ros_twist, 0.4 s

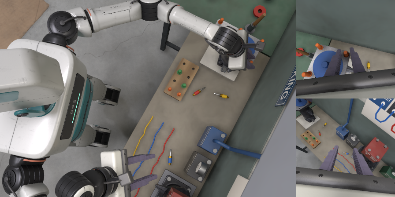R 419 -120 408, 57 19 -80, 31 -95 0, 46. L 717 313 211, 61 7 -79, 11 -99 0, 28. Base. Camera 390 -13 1135, -3 11 -99, 98 21 0

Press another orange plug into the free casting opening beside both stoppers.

right_twist: {linear: {x: 0.000, y: 0.000, z: 0.000}, angular: {x: 0.00, y: 0.00, z: 0.00}}
right_gripper: {position: 0.046}
left_twist: {linear: {x: -0.013, y: -0.010, z: 0.056}, angular: {x: 0.00, y: 0.00, z: -0.01}}
left_gripper: {position: 0.028}
cmd_vel: {linear: {x: 0.000, y: 0.000}, angular: {z: 0.000}}
